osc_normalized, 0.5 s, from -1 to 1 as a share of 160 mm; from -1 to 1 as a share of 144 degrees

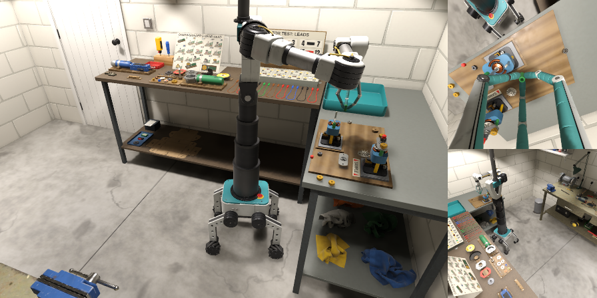R 484 -72 1031, 2 0 -100, 96 28 2, 8, tips 0 -11 199, 9 5 199, -9 6 199. Base. Camera 22 -1445 1658, -9 83 -54, 100 9 -2

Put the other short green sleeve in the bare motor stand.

[-0.139, -0.050, -0.023, 0.000, 0.000, -0.007, 1.00, 0.000, 0.000, 0.000, 0.000, 0.000, 0.000, -0.006, -0.006, 0.001, 0.000, 0.000, 0.000]
